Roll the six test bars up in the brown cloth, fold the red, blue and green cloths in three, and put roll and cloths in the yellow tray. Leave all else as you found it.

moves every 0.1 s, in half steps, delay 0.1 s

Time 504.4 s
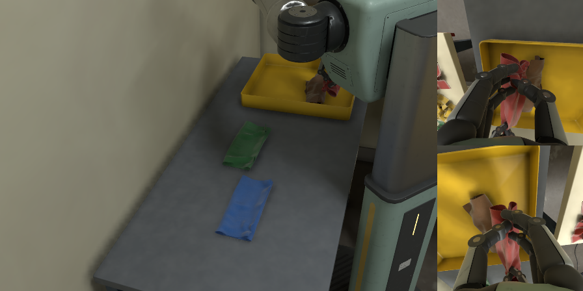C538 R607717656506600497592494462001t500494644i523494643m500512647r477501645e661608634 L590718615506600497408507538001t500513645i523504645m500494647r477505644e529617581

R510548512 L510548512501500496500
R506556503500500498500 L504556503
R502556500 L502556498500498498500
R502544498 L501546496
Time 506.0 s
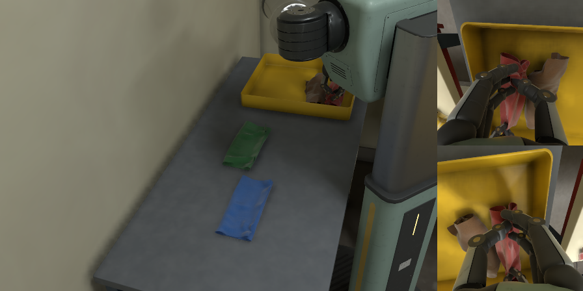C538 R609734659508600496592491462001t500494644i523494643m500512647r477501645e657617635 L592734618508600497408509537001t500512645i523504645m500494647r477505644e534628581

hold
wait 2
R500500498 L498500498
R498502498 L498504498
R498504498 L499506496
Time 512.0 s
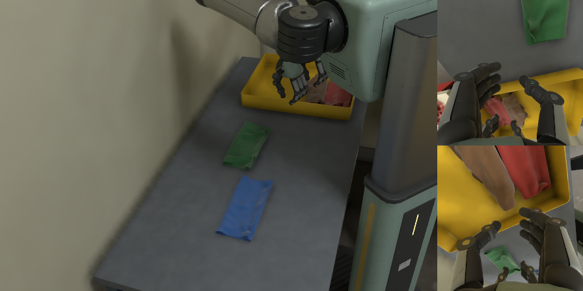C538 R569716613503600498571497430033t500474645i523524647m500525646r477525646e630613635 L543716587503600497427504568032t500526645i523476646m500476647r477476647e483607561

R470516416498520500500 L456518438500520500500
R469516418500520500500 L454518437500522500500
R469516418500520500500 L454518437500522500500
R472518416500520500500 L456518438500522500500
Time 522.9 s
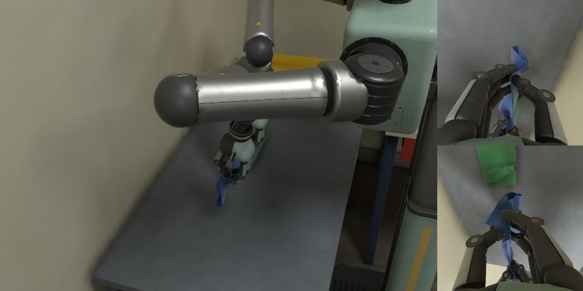C538 R505708519480598507592521467000t500490644i523493643m500508647r477498645e524602578 L493709484481598507408479533001t500511644i523502643m500493647r477500645e475607421

hold
R502500500
hold
hold
hold
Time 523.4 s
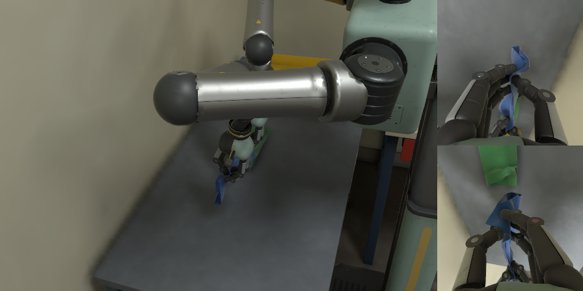C538 R505708519480598507592521467000t500490644i523493643m500508647r477498645e524602578 L492709484481598507408480533001t500511644i523502643m500493647r477500645e475606421

hold
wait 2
B501499495
B502497484
B504495472
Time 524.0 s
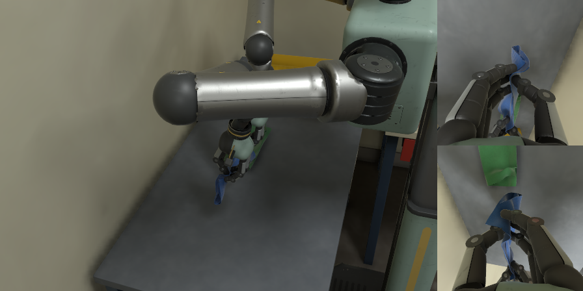C538 R506708522481598508591521465000t500490644i523493643m500508647r477498645e525602580 L492709487481598508409479536001t500511644i523502643m500493647r477500645e474607424

L503498505 B506492460
B507490450
B508488441
B509487434
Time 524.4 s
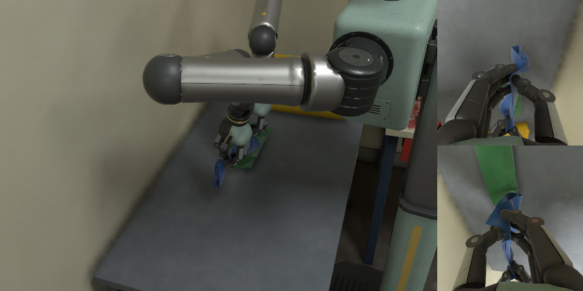C538 R512708542482598510584521451000t500491644i523493643m500508647r477498645e539602594 L493709510482598510416480550001t500511644i523502643m500493647r477500645e466607448

B509486428
B509485424
B510485423
B510485423
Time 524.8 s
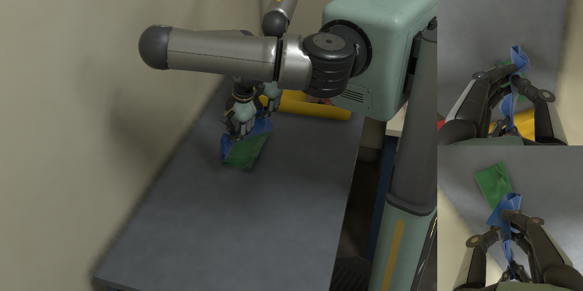C538 R527708568485598514571521433000t500491644i523493643m500508648r477498645e565602612 L501709541485598514429480568001t500511644i523502643m500493647r477500645e461606486

B510485425
B509486429
B509487434
B508489443
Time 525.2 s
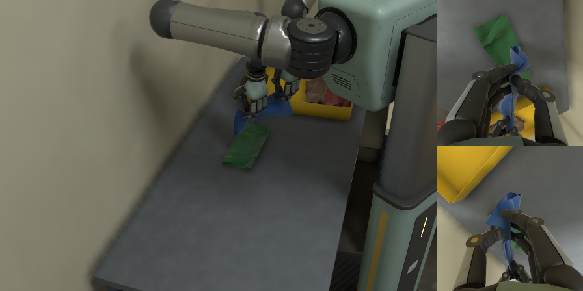C538 R545708588488598517556521419000t500491644i523493643m500508648r477498645e592602623 L515709567488598517445480581001t500511644i523502643m500493648r477500645e463606522

B507490452
B505493462
B503495474
B502497486
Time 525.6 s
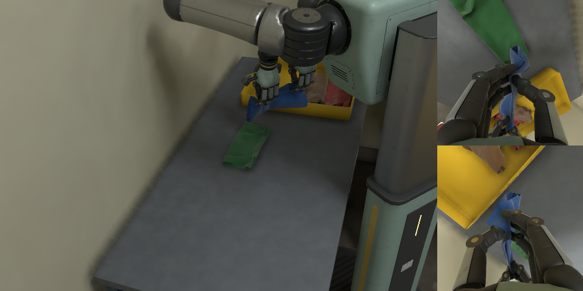C538 R555708596490598518547521414000t500491644i523493643m500508648r477498645e608602627 L523709578490598518453480586001t500511644i523502643m500493648r477500645e468606542

hold
hold
hold
hold
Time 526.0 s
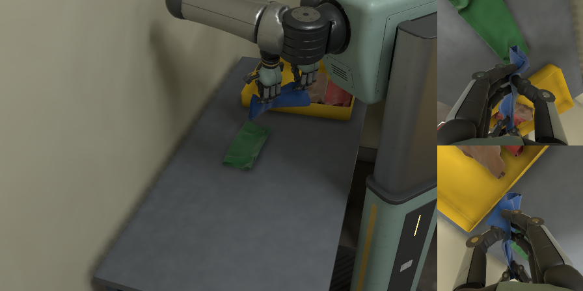C538 R556708596490598518547521414000t500491644i523493643m500508648r477498645e609602627 L523709578490598518454479586001t500511644i523502643m500493648r477500645e469606543

hold
hold
R500496512500496500500 L502496511500496500500
R495494528500492500500 L502494523500492500500
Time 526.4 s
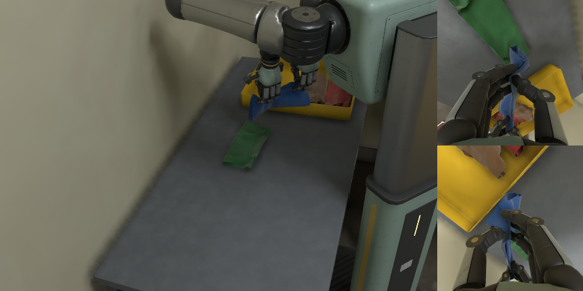C538 R555708598490598518549521415000t500491644i523493643m500508648r477498645e609602627 L523708580490598518452480585001t500511644i523502643m500493648r477500645e469606543

R492492547502488502500 L502492537500488500500m500512495e519482521
R490492559502486502500 L502490547502484502500e527470531
R489490563500484500500 L503490551502482502500e527478531
R489490565500484500500 L503490551502480500500e524488526
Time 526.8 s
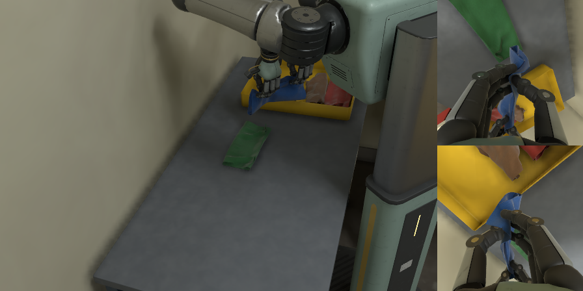C538 R553707609488598517556521420000t500491644i523493643m500508648r477497644e616600630 L523707589487598517444479580001t500511644i523502643m500493648r477501645e474602549

R487490565502484502500 L502490551502482500500
R485490562502484502500 L500488551502482500500
R487490565502484502500 L500488551502482500500
R489490563502484502500 L502490551500482500500
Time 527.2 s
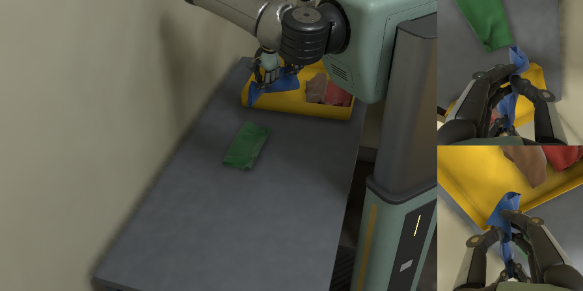C538 R550705623485598516565522427000t500491644i523493643m500508648r477496644e623600632 L523705600485598516433478571001t500511644i523502643m500493648r477501645e479601554

R489490563502484500500 L502490551502482500500
R487490565502484500500 L502492551502482502500
R485492562502484502500 L500496551502484502500
R485494562502484502500e502498500 L500500551504484503500e541492531
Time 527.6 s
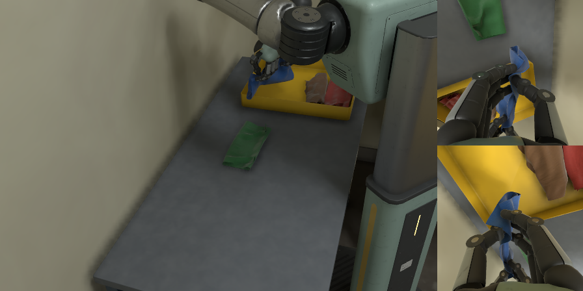C538 R547704637483597515573523436000t500491644i523493643m500508648r477496644e625599632 L523704612482597514425477562001t500511644i523502643m500493648r477501645e485602560

R485498562504484503500e496500499 L500502551503486505500e547482532
R483500562503484505500e492506499 L500500551503486505500e545492532
R484502560503486505500 L500500551504486503500e542508529
R481502562503486505500 L498502550504484503500
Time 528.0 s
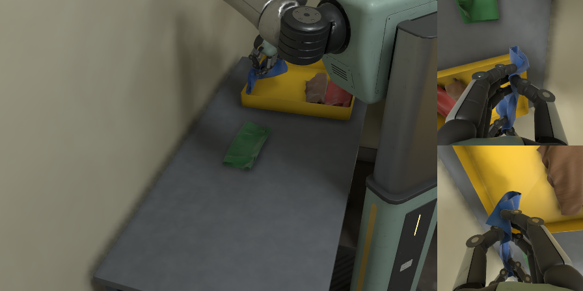C538 R543704651479597514580525445000t500491644i523493643m500508648r477496644e625599632 L522705623478597514419474553001t500511644i523502643m500493648r477501645e494600566

R481502564503486505500 L498502550503484505500
R483502562503486505500 L498502550503486505500
R482500560503484505500 L500504551502486502500
R482500560504484503500 L498504550502486502500
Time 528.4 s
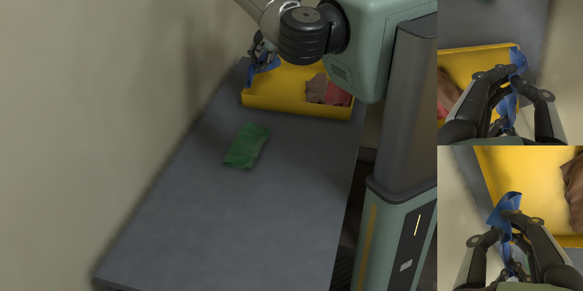C538 R539705665475596512585528455000t500491643i523493643m500508648r477496643e622602632 L522706635474596512414471543001t500511644i523502643m500492648r477501645e503603572

R484502560504486503500 L494512546503488505500
R482508558503486505500 L494522537503488505500
R480524547503490505500 L491534527503490505500
R480542535505492507500 L489544518503494507500
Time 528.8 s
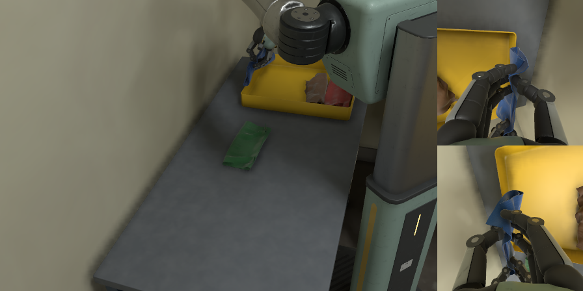C538 R534709678470595511588532465000t500491644i523493643m500508648r477496644e615608630 L520712645470595511412468534001t500511644i523502643m500493648r477501645e513609576

R477552527505494507500 L484548511503496507500
R480554521505496507500 L481546507503498507500
R482544511505500507500 L482538501503500507500
R489530506 L486526498503500505500
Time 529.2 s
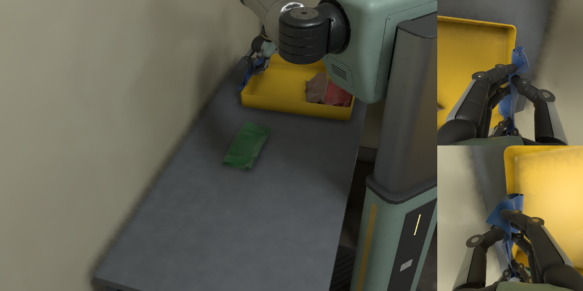C538 R529720682465593512587537468000t500491644i523493643m500508648r477497644e609619628 L517721648465593513413463532001t500511644i523502643m500493648r477501645e518617578

R495514503502502502500 L493512495
R502504500502502502500
hold
R504496501
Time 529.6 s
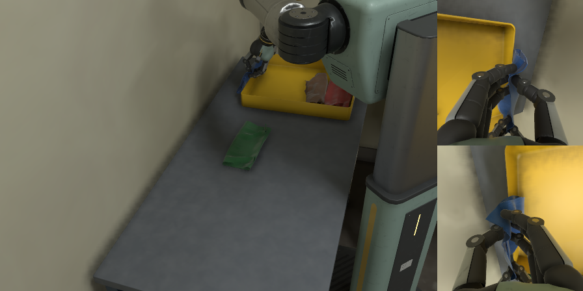C538 R529722682464593513587538468000t500491644i523493643m500508648r477497644e608621628 L516722648465593514413463532001t500511644i523502643m500493648r477501645e518619578

hold
L497500493
hold
R507490497500502498500 L502492490
R511480496499502496500 L506484487498500498500
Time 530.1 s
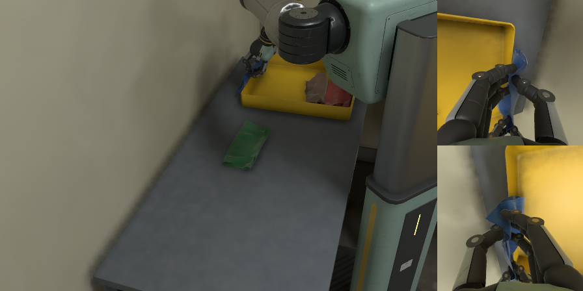C538 R529722682465593513587538468000t500491644i523493643m500508648r477497644e608621628 L516722648465593513413463532001t500511644i523502643m500493648r477501645e518618578

R515470494499502494500 L511474486497500493500
R519464493499502494500 L513468482495500493500
R526464492497502491500 L517468481495500491500
R530468493498502489500e502486500 L524474480495498491500
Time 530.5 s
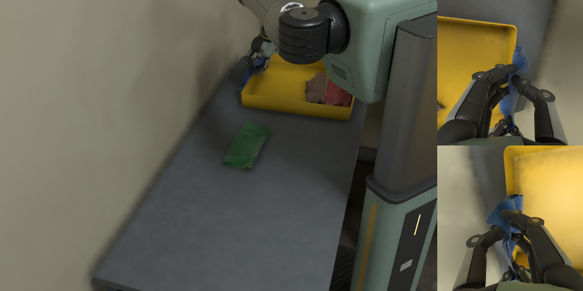C538 R532715681469595511589533468000t500491644i523493643m500508648r477497644e610615629 L520716646470595511411468533001t500511644i523502643m500493648r477501645e515614577

R534478490498502489500e506488501 L528484478495498491500
R540492489496502489500 L532494479495500491500
R536506490497502491500 L528510480497500491500
R526520492499502494500 L517524483497500495500
